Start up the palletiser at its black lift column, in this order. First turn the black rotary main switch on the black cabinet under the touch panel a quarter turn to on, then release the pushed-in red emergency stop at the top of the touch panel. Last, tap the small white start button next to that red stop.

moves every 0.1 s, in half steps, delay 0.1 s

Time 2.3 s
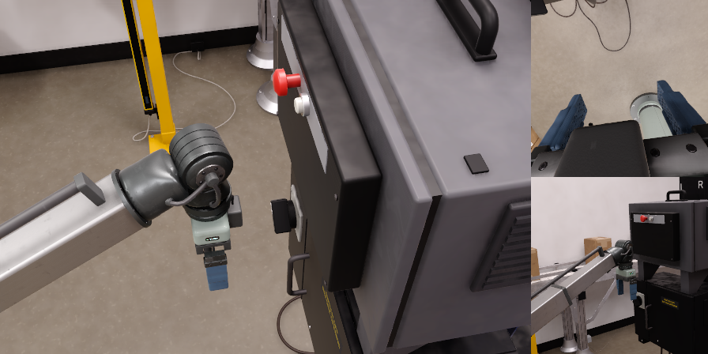C550 R478708384500600500517500401094e456659375

hold
R494508508498496491500
R484520518495492480500
R479528522493490471500
R482528525494488467500
R486524524493486466500
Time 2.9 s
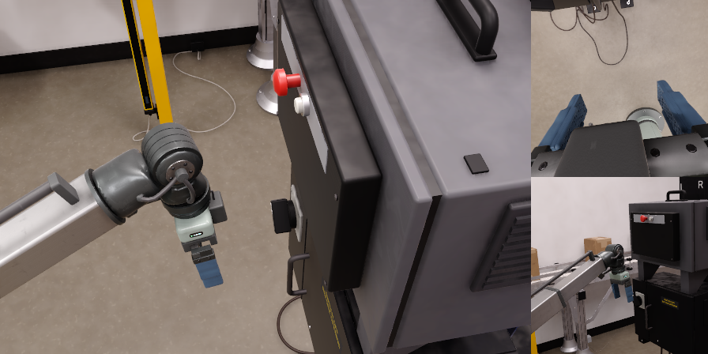C550 R474713388516599496522493403094e446663379

R489522521493486466500
R489520521493486466500
R491516519493488466500
R492516521493488466500
R494516520493486466500
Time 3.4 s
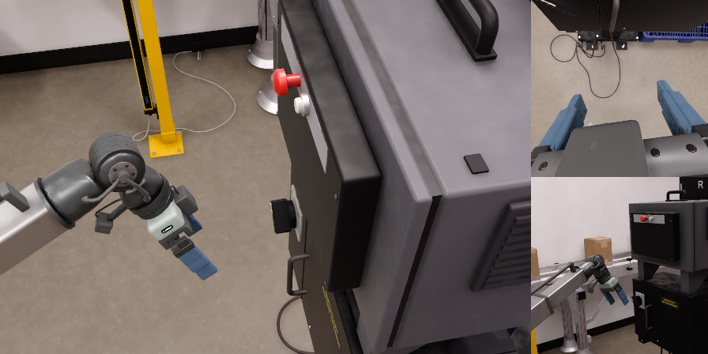C550 R472718394546588494529478407094e426674385

R492516521492486464500
R495514518491488467500
R495514521493488469500
R496514520494486467500
R496514522493486466500
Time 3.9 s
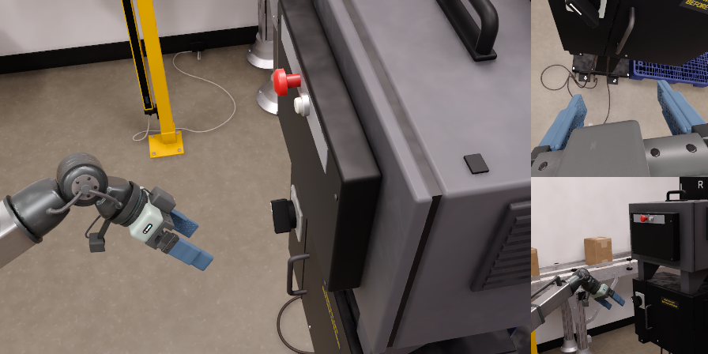C550 R470722399572569495531461413094e410687389

R499514523493488466500
R503514524493488466500
R505516526493486466500
R506514527493486466500
R510512526493486466500
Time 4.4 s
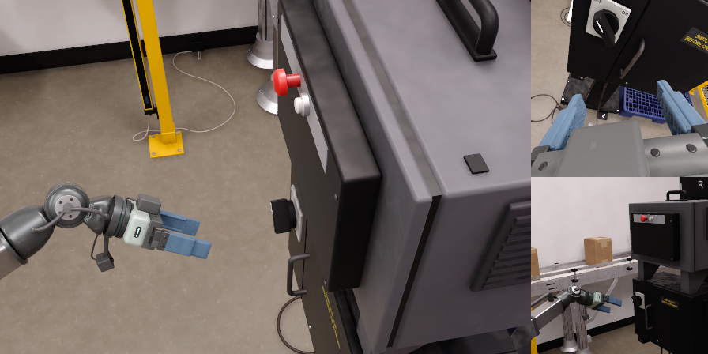C550 R471726406590543502527446420094e399704391

R516510526493486466500
R523510525491488467500
R532508525491488467500
R540504523493486466500
R545504519495488472500
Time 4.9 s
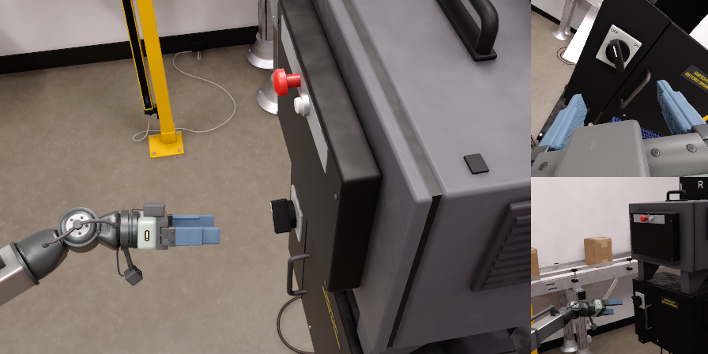C550 R477729413599512511517433428094e399722392

R549504518496492481500
R539500513498494489500
R518500505
hold
hold
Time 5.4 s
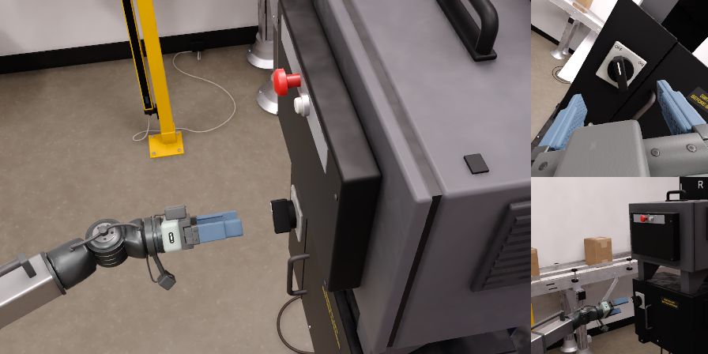C550 R486729416599500517512429430094e409730392

R503500500500502500460
R521498502500500500460
R541498506500500500460
R556500508
R563500512500500500460
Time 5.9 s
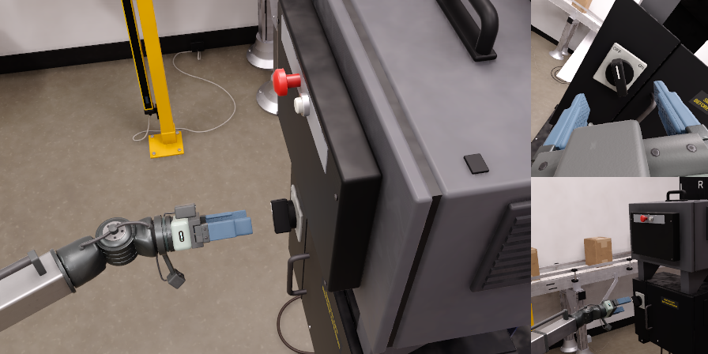C550 R492729417599500517512429430082e413730393

R559500511500498500465
R553500508
R541500506
R530500505
R513500502
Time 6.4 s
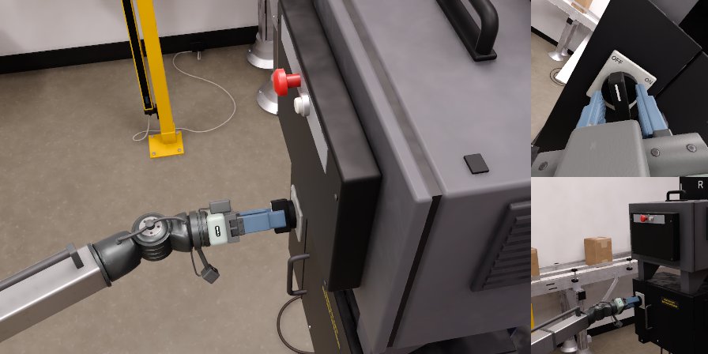C550 R506729419598500518512429430042e427730396

hold
R500500500
hold
R500500500500500500460
R500500500500500500460
R500500500500500500460
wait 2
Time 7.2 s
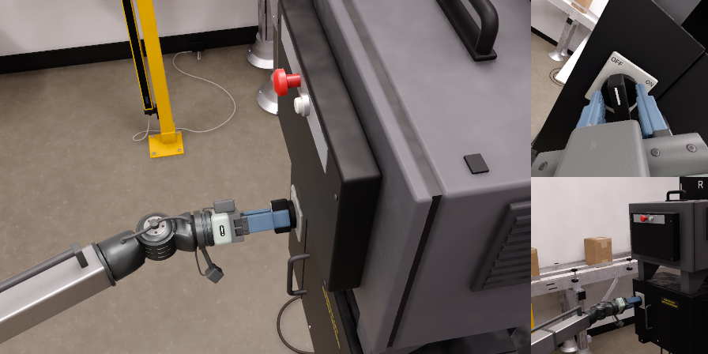C550 R507729419598500518512429430039e429730396

R500500500500500500466
hold
hold
R501500501504500502500
R501500501524500505500
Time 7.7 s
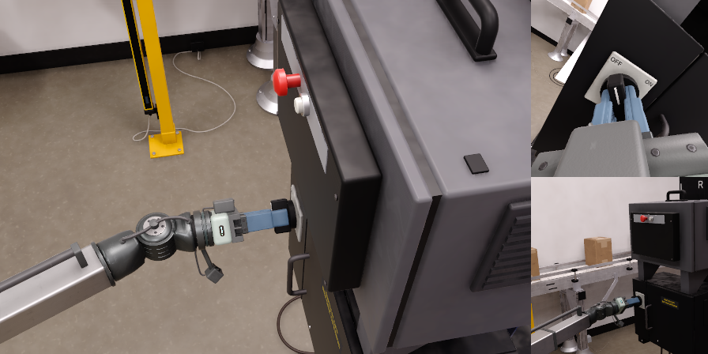C550 R507729419598500517512430430017e429730396

R501500501549500509500
R501500501576500514500
R500500500596500518500
R500500500600500520500
R500500500605500520500
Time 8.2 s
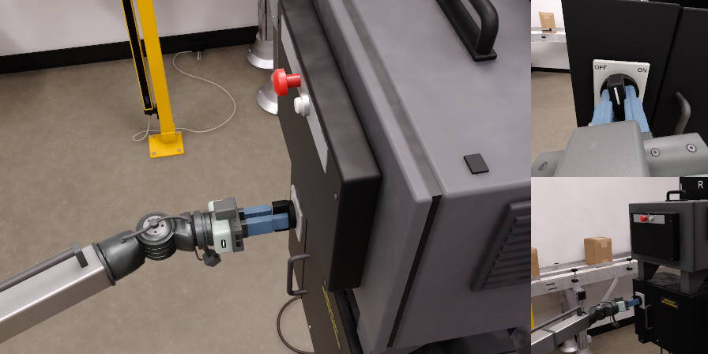C550 R507729419599499517517485402017e429730396

R500500500600498520500
R500500500591498519500
R501500499576498514500
R501500499559498511500
R501500499532498506500
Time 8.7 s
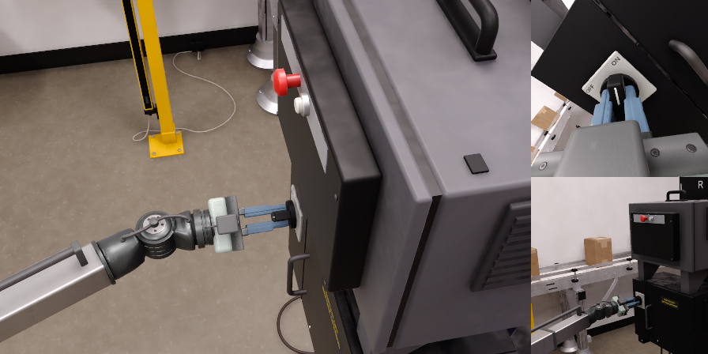C550 R507729420599500517513564424017e429730397

R501500499511498503500
hold
hold
R500500497500498500530
hold
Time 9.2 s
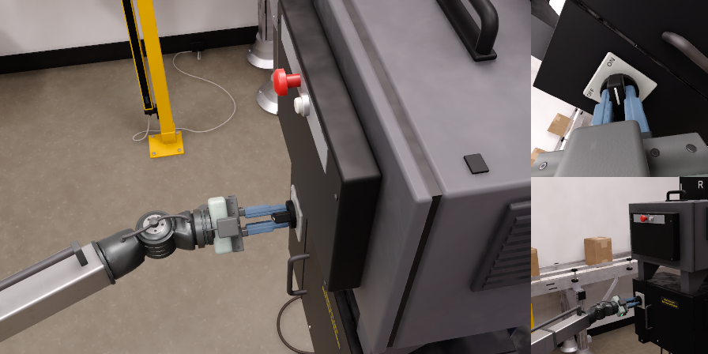C550 R507729420599500517512571430017e429729397

hold
hold
hold
R500500500500500500500
hold
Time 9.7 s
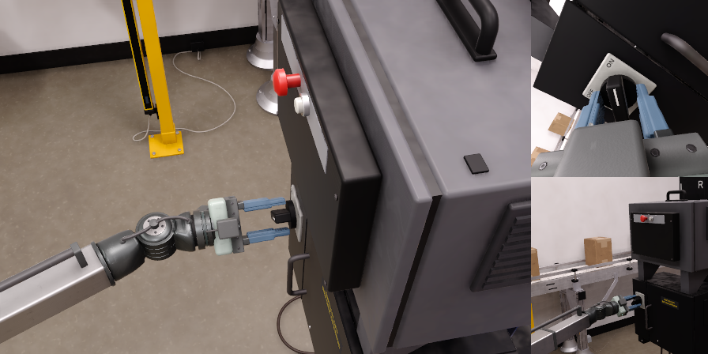C550 R507729419598500517512571430047e429729396

hold
R496500501
R475500496
R448500491
R428494484
R419484480
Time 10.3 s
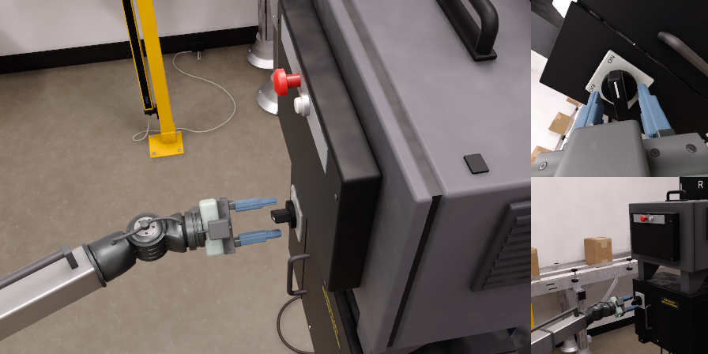C550 R501729418598500517512571430047e424729395

R420460473503500500500
R432434468507500502500
R459412464514500503500
R482400465520500504500
R496392466525500504500
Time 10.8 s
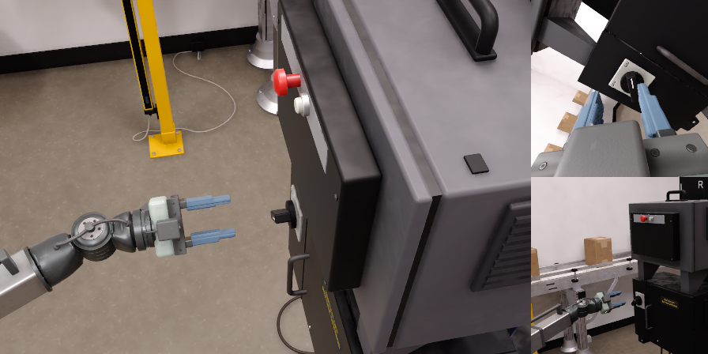C550 R483715411598500517511575435047e406718387

R500394467528500504500
R501394466528500504500
R500394465530500505500
R499392466531500504500
R500394467531500504500
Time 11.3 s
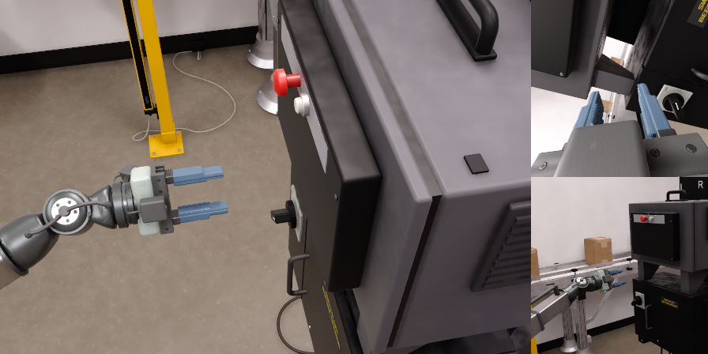C550 R482686401598501518507590456047e405692379

R500392465532502506500
R500392465531502504500
R500392467528500504500
R500394467528500504500
R500392465525500504500
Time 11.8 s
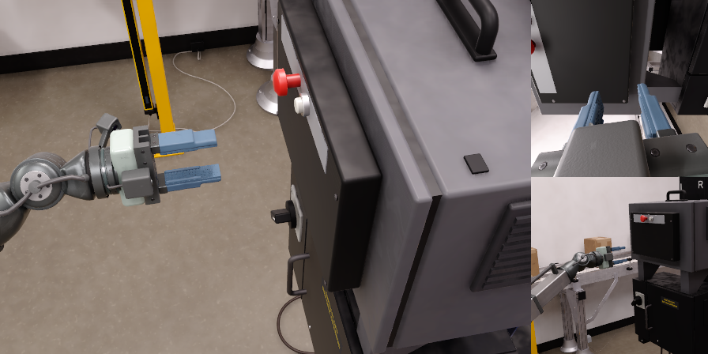C550 R482657392599501517502599483047e405667372

R501392466520500504500
R514396471513500502500
R531400474508500500500
R554424485
R574450497
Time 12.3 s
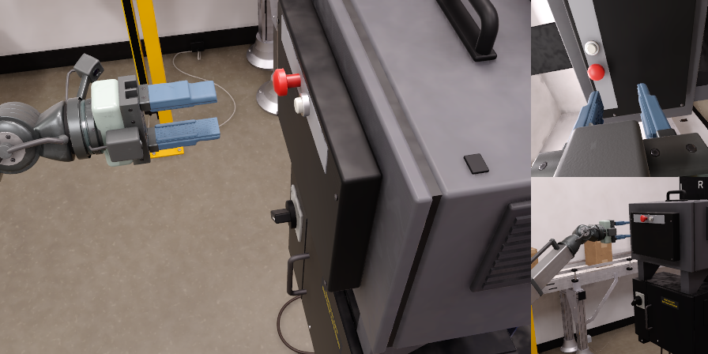C550 R485629384598501518499600500047e409641364

R578474505
R568490508
R552498509
R537500507
R517500504
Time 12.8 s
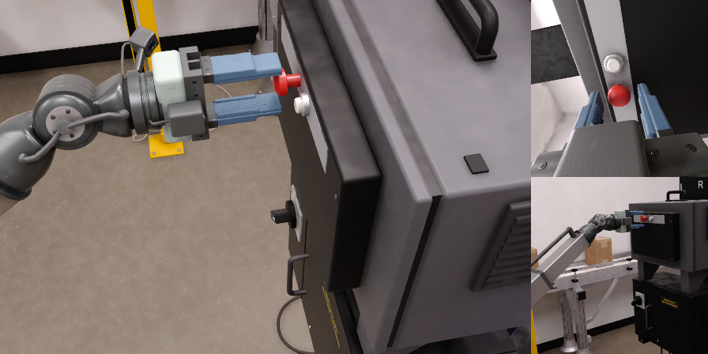C550 R503622385598500518499600500047e427633366

R506500500
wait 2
R500500500500500500460
R500500500500500500460
R500500500500500500460
hold
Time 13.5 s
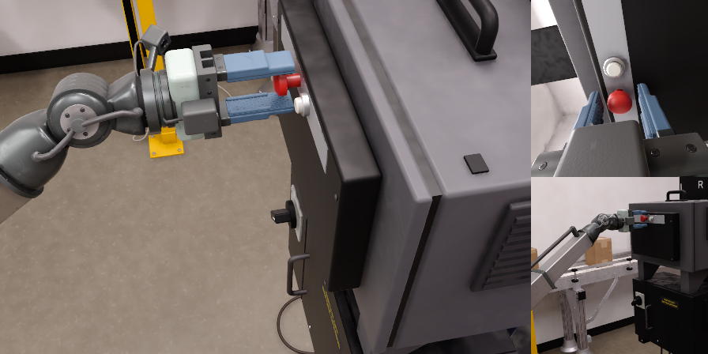C550 R506621385598500518500600500047e429633366

R500500500500500500460
hold
hold
R494502500
R490502498
R485502498
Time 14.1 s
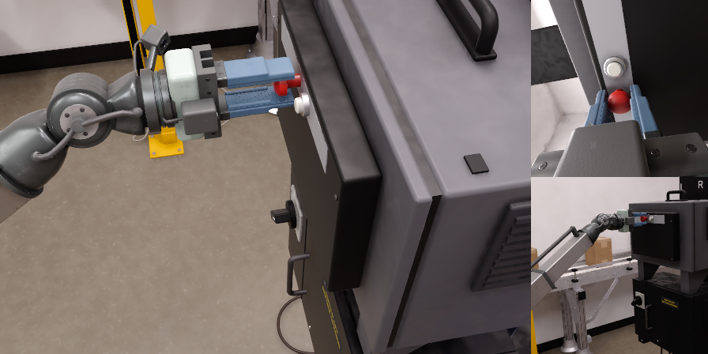C550 R506621385598500518500600500029e429633366

R483502496
R489502500
hold
hold
R500500500
hold
hold
hold
R500500500500500500511
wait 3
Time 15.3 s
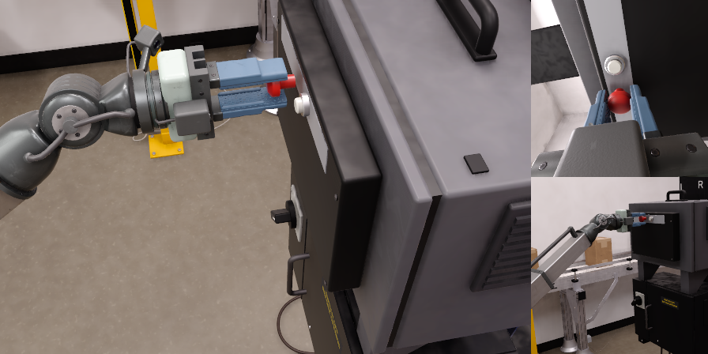C550 R504621385598500518500600500029e427633366

hold
hold
R498500491
R490502471
R489502456
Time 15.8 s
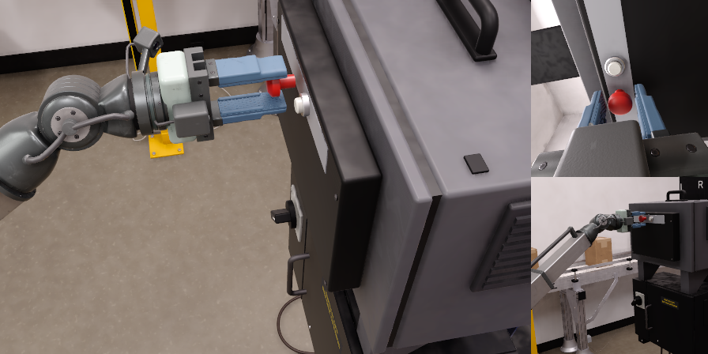C550 R503621383598500517500600500040e427633365

R495502453
R503502468
R502500482
hold
hold
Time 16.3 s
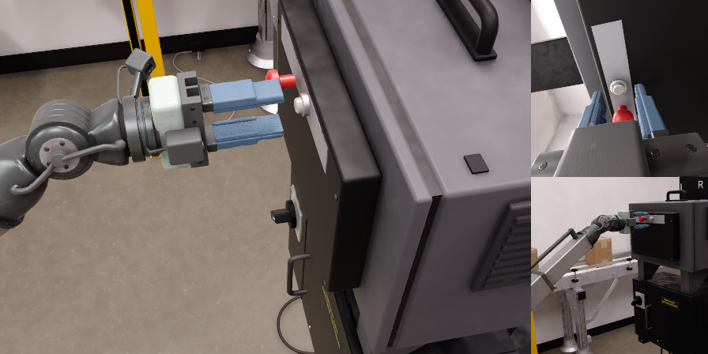C550 R502622375598500518500600500040e426634357

hold
R500500500500500500460
hold
hold
hold
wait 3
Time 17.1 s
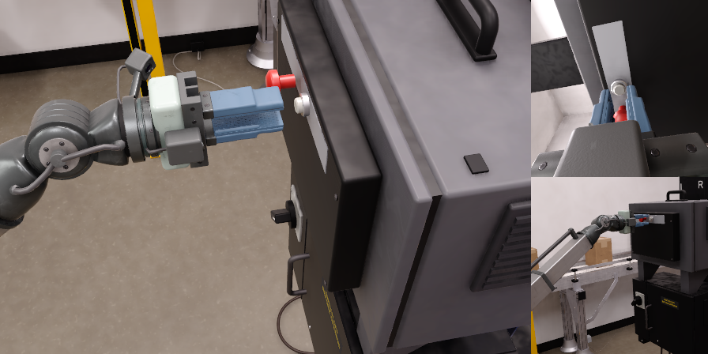C550 R502622375598500518500600500016e426634357

hold
hold
hold
R506500500
R515502502
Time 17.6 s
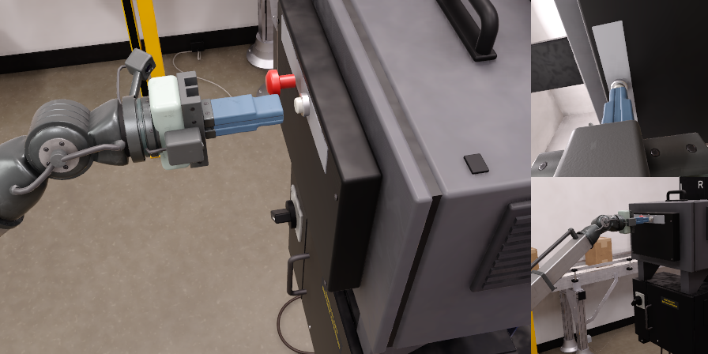C550 R502622375598500518500600500000e426634357

R522502504
R521500505
R517498504
hold
R499498499
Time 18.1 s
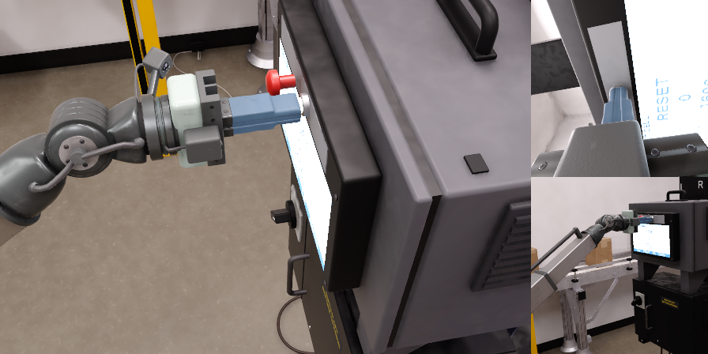C550 R507622376598500518500600500000e430634358

R486498497
R475500496
R468500494
R470500495
R483500496
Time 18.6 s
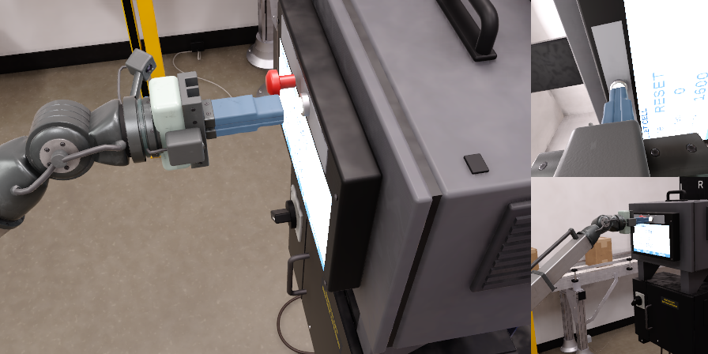C550 R502622375598500518500600500000e426634357

hold
hold
R478500496500500500540
R452500492500500500540
R433500489500500500540
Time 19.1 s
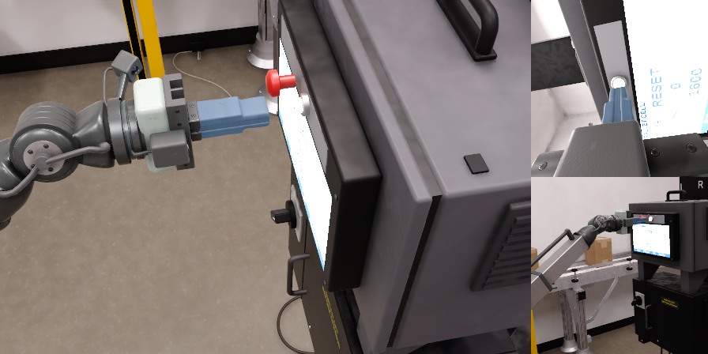C550 R497622374598500518500600500000e422634356

R424502486500500500540
R413500485500500500540
R411500487500500500540
R420500487500500500540
R431500487500500500540
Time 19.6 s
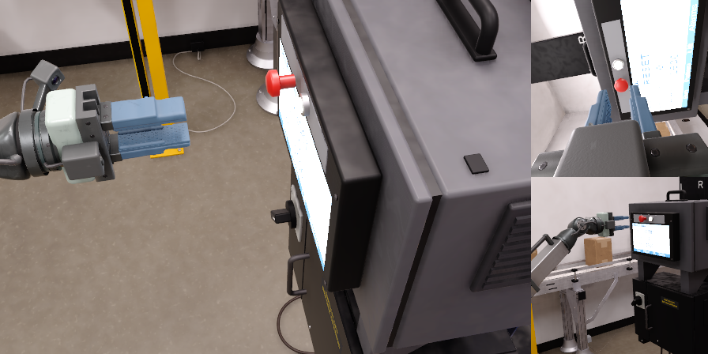C550 R475622370598500518500600500032e401636352

R447500492500500500540
R459500494500500500540
R479500495500500500540
hold
hold
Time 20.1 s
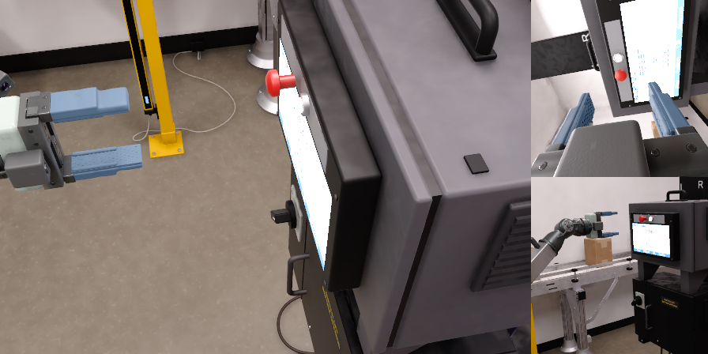C550 R464622368598500518500600500077e389636350

hold
hold
R499500501
hold
hold
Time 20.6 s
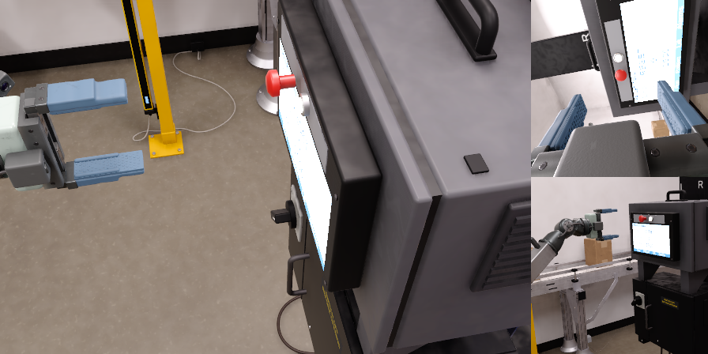C550 R464622368598500518500600500094e389636350

hold
hold
hold
hold
hold
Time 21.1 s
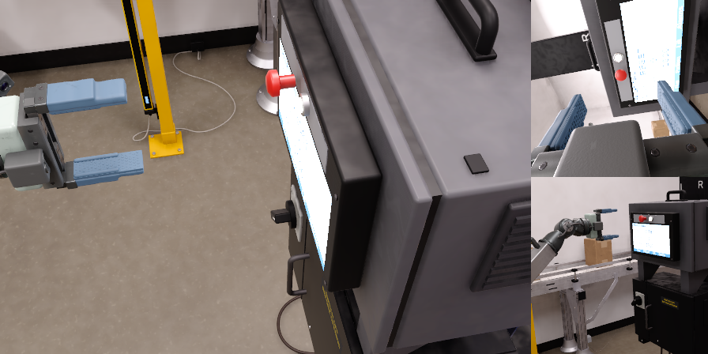C550 R464622368598500518500600500094e389636350

done
